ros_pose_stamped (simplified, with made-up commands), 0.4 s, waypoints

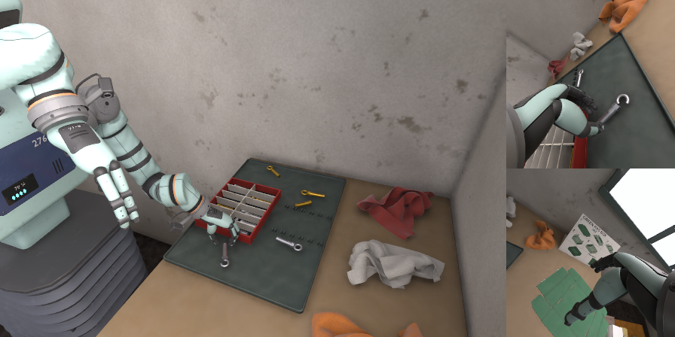R 437 -99 1183, 0 0 -100, 89 -45 0, 81, tips 13 -10 103, 18 89 104, 3 90 105. L 449 156 837, 0 0 -100, -92 -39 0, 23, tips 13 -22 105, 20 -57 105, 6 -57 106. Camera 734 -326 1439, -30 77 -56, 94 34 -4
right_pose: {position: {x: 0.4366, y: -0.0989, z: 1.1833}, orientation: {x: 0.852, y: 0.523, z: 0.000, w: 0.001}}
right_gripper: {position: 0.0806}
right_thumb: {thumb_x: 0.0126, thumb_y: -0.0103, thumb_z: 0.1033}
right_index: {index_x: 0.0178, index_y: 0.0890, index_z: 0.1043}
right_middle: {middle_x: 0.0034, middle_y: 0.0896, middle_z: 0.1053}
left_pose: {position: {x: 0.4488, y: 0.1563, z: 0.8372}, orientation: {x: -0.834, y: 0.552, z: 0.002, w: 0.000}}
left_gripper: {position: 0.0227}
left_thumb: {thumb_x: 0.0128, thumb_y: -0.0216, thumb_z: 0.1047}
left_index: {index_x: 0.0203, index_y: -0.0567, index_z: 0.1052}
left_middle: {middle_x: 0.0058, middle_y: -0.0572, middle_z: 0.1055}

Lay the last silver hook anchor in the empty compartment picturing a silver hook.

right_pose: {position: {x: 0.4365, y: -0.0987, z: 1.1832}, orientation: {x: 0.852, y: 0.523, z: 0.000, w: 0.001}}
left_pose: {position: {x: 0.4487, y: 0.1554, z: 0.8149}, orientation: {x: -0.834, y: 0.551, z: 0.000, w: -0.003}}
left_thumb: {thumb_x: 0.0127, thumb_y: -0.0216, thumb_z: 0.1047}
